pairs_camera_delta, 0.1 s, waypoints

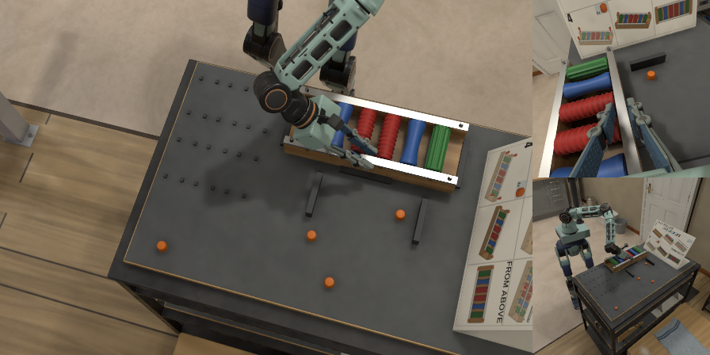R 218 -47 1505, 74 44 52, -29 89 -34, 24. Camera 1485, -6 -37 -93

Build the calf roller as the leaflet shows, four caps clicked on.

position x=+0 y=+0 z=-1 rotation rx=+0.5 ry=-0.2 rz=-0.2 grip=+2
